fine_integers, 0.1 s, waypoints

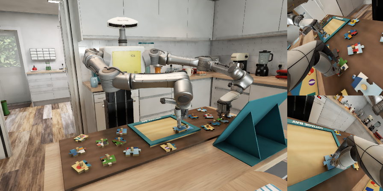R 629 61 56, -4 4 -100, -74 67 6, 0, tips 17 39 135, 17 63 136, 7 47 73, -11 44 65. L 649 369 50, 0 0 -100, 14 99 0, 11, tips 15 -32 134, 17 -70 136, 7 -47 80, -11 -44 71. Base. Camera 1256 -472 412, -86 45 -24, 47 88 -3
62943,6079,5570,12576,-28556,-888,0,1656,3886,13477,1735,6269,13562,701,4742,7296,-1052,4442,6490,64884,36879,5016,-2225,-31319,5,1053,1549,-3178,13389,1674,-6959,13556,693,-4743,7988,-1081,-4358,7084,0,0,0

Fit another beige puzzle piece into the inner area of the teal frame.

62939,6094,5257,12590,-28472,-1038,60,1770,4451,13338,1794,5764,13436,691,4723,7348,-1050,4444,6483,64861,36925,4176,-2248,-31405,-19,890,1560,-3373,13390,1674,-6609,13556,684,-4764,7999,-1079,-4358,7094,-3,10,1
